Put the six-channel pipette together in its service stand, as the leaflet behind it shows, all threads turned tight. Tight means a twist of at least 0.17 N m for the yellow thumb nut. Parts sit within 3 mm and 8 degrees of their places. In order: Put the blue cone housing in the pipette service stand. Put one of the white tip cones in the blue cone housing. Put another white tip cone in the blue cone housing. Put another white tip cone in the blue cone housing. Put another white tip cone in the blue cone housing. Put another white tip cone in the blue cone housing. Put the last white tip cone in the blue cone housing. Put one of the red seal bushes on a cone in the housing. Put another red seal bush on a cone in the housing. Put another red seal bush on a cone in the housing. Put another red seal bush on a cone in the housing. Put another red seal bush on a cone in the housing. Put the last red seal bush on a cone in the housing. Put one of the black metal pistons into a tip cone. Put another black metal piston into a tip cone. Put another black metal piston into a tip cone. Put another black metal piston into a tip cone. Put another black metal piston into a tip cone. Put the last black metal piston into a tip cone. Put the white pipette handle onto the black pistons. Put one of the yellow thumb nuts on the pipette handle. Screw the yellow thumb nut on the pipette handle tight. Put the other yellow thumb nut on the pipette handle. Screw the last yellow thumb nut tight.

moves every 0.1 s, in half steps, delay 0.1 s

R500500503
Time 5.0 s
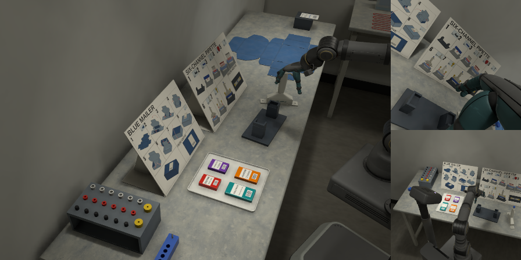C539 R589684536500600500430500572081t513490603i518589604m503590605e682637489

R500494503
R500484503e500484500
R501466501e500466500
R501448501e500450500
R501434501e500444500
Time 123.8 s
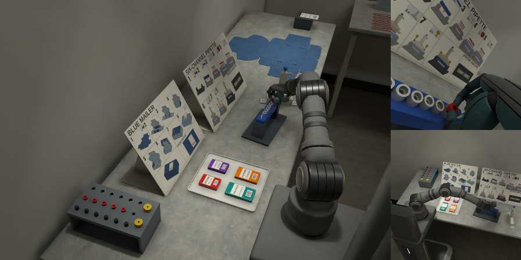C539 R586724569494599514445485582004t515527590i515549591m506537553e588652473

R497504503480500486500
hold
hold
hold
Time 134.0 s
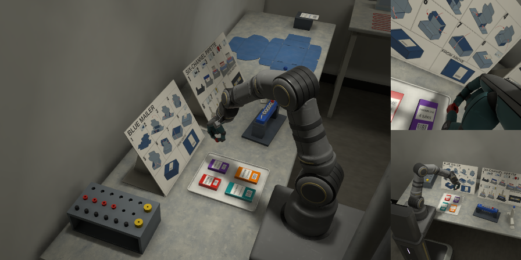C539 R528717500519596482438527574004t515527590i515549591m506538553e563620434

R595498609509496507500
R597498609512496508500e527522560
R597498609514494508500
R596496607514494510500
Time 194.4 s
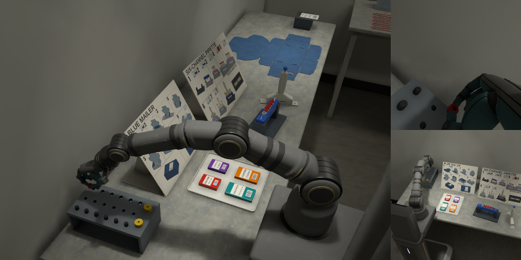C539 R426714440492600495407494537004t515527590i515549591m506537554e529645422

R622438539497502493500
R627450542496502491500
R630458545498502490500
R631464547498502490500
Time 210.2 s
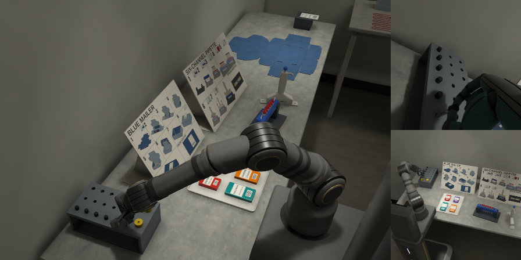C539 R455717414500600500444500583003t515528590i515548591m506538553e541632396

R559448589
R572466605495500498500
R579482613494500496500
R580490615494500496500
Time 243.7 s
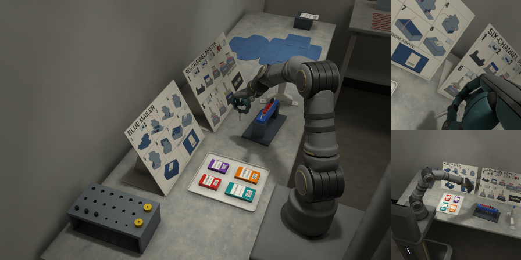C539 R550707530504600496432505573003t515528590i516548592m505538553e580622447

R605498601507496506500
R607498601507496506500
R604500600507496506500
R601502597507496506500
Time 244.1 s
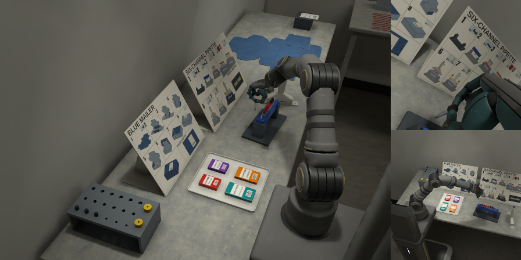C539 R567706547500600499430501571003t515528590i516548592m505538553e586631458

R590510586
R574518570505498502500
R551522551
hold
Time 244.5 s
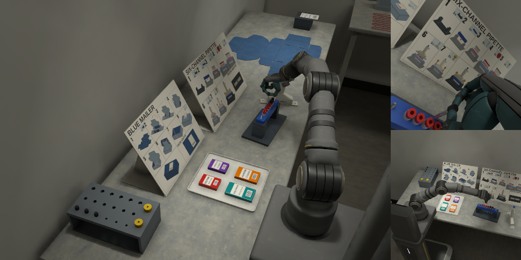C539 R580709560498600501429498570003t515528590i516548592m505538553e592643467

R511506513
R503500503
hold
hold
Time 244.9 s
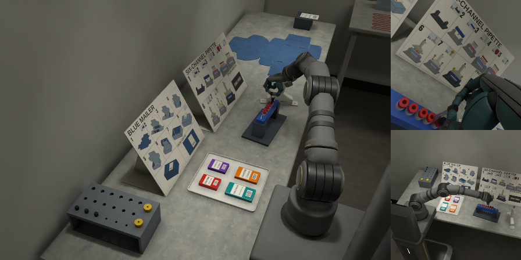C539 R582710561498600502429497570003t515528590i516548592m505538553e593646469

hold
hold
R497500499500498500500
R495500498
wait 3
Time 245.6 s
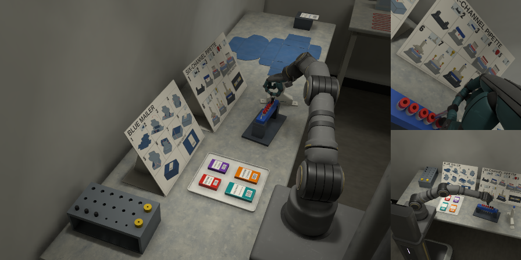C539 R581710561498600502428497570003t515528590i516548592m505538553e593646469

hold
R497502499
R497506499503500501500
R497510499504500500500
R497512499
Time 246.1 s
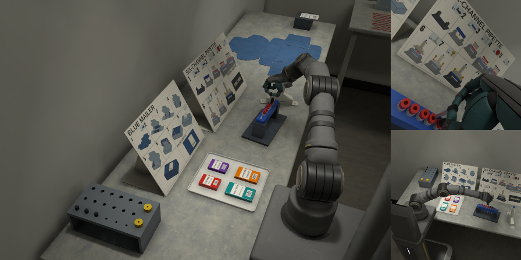C539 R581711561498600503428496570003t515528590i516548592m505538553e593645468

R497512499503502501500
R498510501
R498510501
R498512501
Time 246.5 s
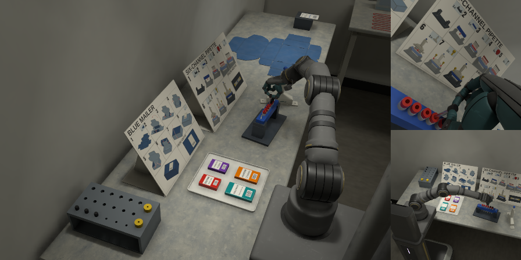C539 R581713561497600504429495570003t515528590i516548592m505538553e594645468

R497514499
R497514499
R497514499
R498514501
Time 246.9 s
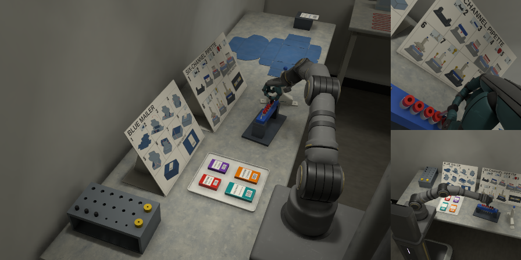C539 R581715561497600504429495570003t515528590i516548592m505538553e594646469

R500514500
R500514500
R500514500
R498514501
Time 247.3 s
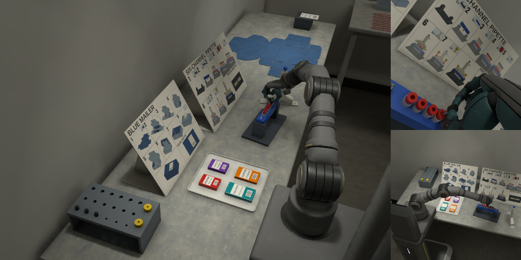C539 R581717561497600504429495570003t515528590i516548592m505538553e594647469

R497514499
R497516499
R499516498t501506498i501493496
R500514500
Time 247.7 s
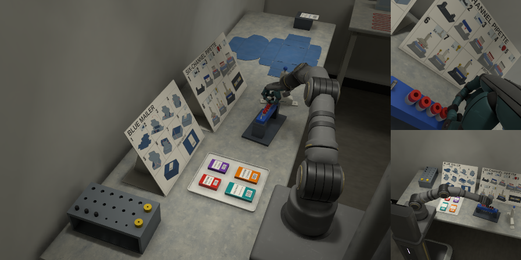C539 R581720561497600504429495570003t515528590i516548592m505538553e594648470

R500514500t501505499i501494497
Rt500502499i500498499
Rt500500499i500501500
R498502501500498500500t500499499i500502500
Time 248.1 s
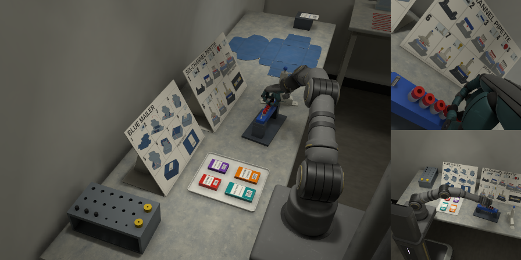C539 R581722561497600504429495570004t515527590i516548592m505538553e595649470

Rt500498500i500502500
Rt500497500i500502500
Rt500495501i499505500m500500501
Rt500497501i499505500m500499504
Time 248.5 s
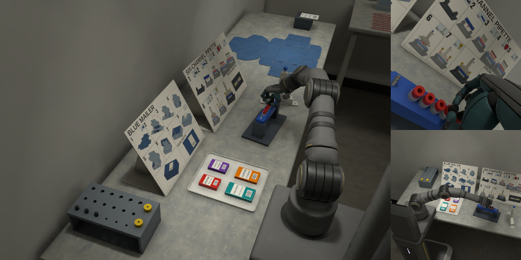C539 R581722561497600504428495570008t515524590i516552592m505538553e595649470

Rt500499500m500500505
R499490498t500501500m500500505
R497474499m500500505
R490456491500498500500m500499504
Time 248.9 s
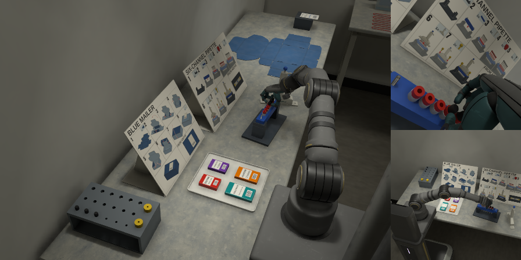C539 R581721561497600504428495570011t515523590i515555592m505537558e595649470

R471444475500494500500
R448444453500490500500
R423452431499484498500m500500501
R406464416499482498500i499500500
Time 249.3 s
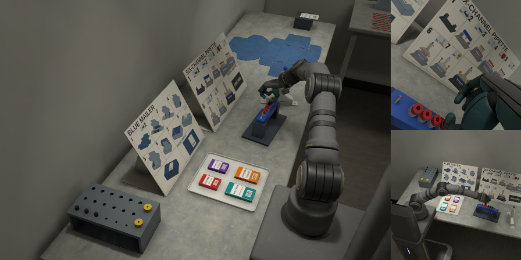C539 R575712555497600504425495566010t515523590i515555592m505536562e592640465

R396474407497480499500
R393482404497480499500
R393486404497480499500
R393490404498480501500
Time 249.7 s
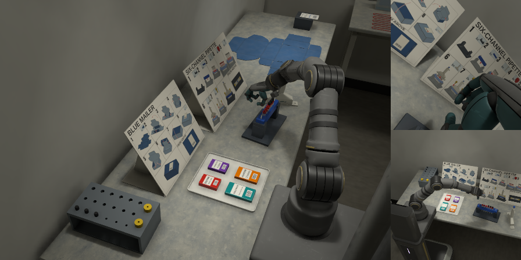C539 R558709540497600503418496558010t515523591i514555592m505536562e588629456

R393490404498480501500
R393492404498480501500
R393492404499480498500
R393494404499480498500
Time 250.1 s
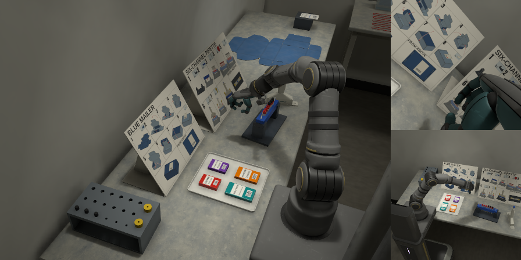C539 R543708526497600503413496550010t515523591i514555592m505536562e585624449

R393494404499480498500
R393496404497480499500
R393496404497480499500
R393498404498480501500
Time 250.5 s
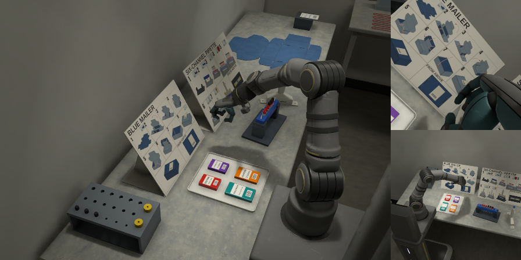C539 R523707508498600502408497538010t515523591i514555592m505536562e579619441

R393498404498480501500
R393498404500480500500
R393498404499480498500
R393500404499480498500
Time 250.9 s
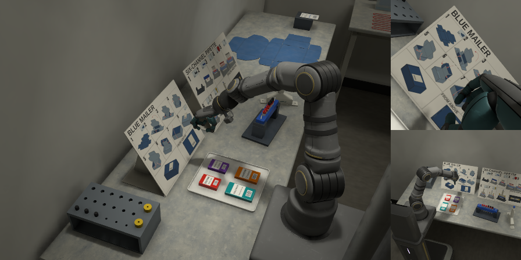C539 R506706492498600501404498528010t515523591i514555592m505536562e575618437

R393502404499480498500
R393502404498480501500
R393504404498480501500
R393504404498480501500
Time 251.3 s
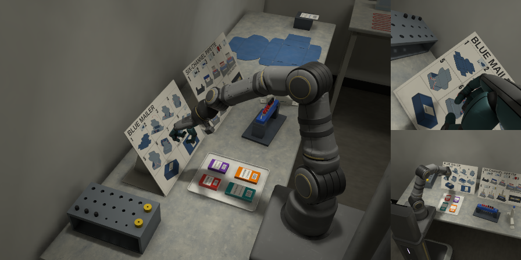C539 R491707479499600501402498518010t515523591i514555592m505536562e571618435

R393506404500480500500
R393508404500480500500
R395510405500480500500
R395514405500480500500
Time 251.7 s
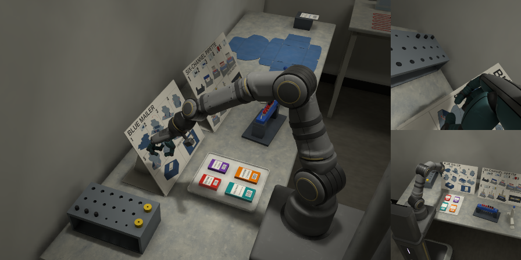C539 R472708461499600500400499506010t515523591i514555592m505536562e560621434

R395518405500480500500
R394520406500480500500
R394524406500482500500
R395526405500482500500
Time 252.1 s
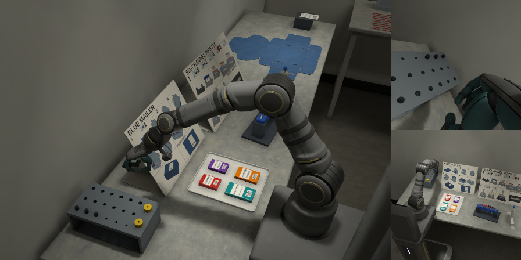C539 R455711445500600500400500495010t515523590i514555592m505536562e548627432

R397530404500482500500
R401534407500480500500
R405538414500482500500
R416544425500484500500
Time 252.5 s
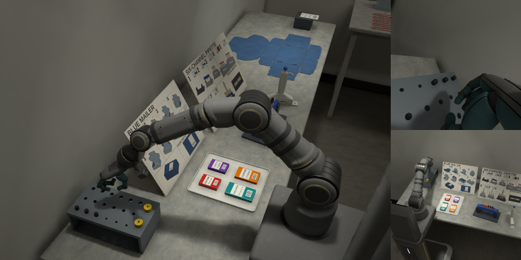C539 R439717430501600500401501484010t515523590i514555592m505536562e535638427

R432548440500488500500
R454544458499490503500
R474530478
R490514491
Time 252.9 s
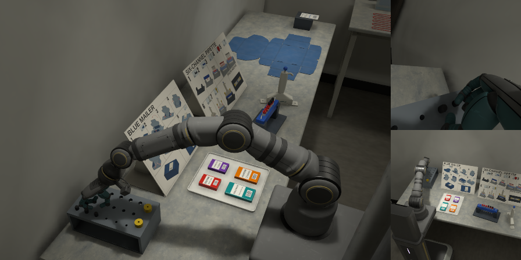C539 R429724421500600500402500478010t515523590i514555592m505536562e527649424

hold
R500500500500500500500
hold
R501498502
hold
R503502501
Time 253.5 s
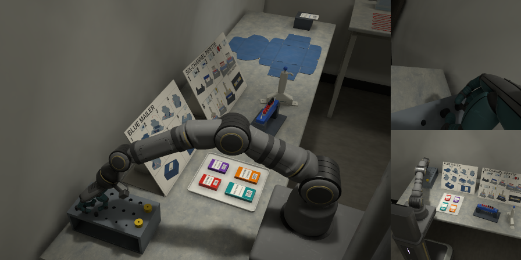C539 R429724421500600500403500478010t515523590i514555592m505536562e527650424

R502508499
R502516499
R502524499
R501524502
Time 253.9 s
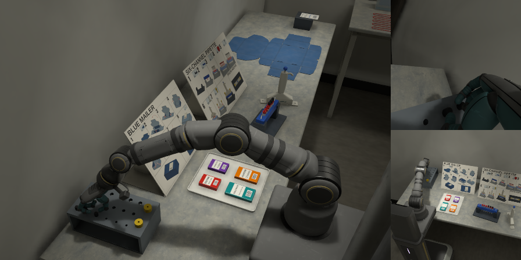C539 R429727421500600500403500478010t515523590i514555592m505536562e526650424

R501518502t500502500i501497500
R501510502t500505500i501494500
R501504502
Ri501494500
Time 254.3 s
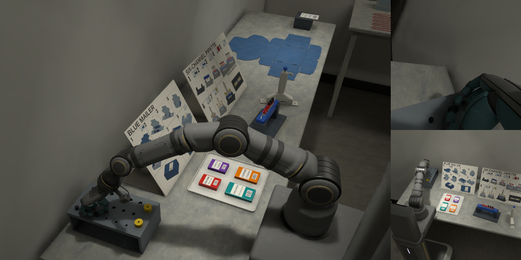C539 R429729421500600500403500478004t515527591i515551592m505536562e526652425

Rt500498500i501494500
Rt500498499i500498498
Rt500502498i500497497m500500498
Rt501507497i501496496m500500497
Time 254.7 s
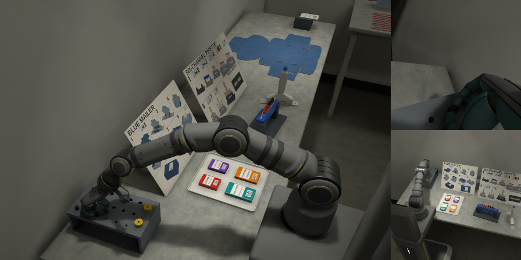C539 R429729421500600500403500478004t515525590i516548591m505537562e526652425

hold
Rt501507498i501494498m500500497
hold
Rm500500497
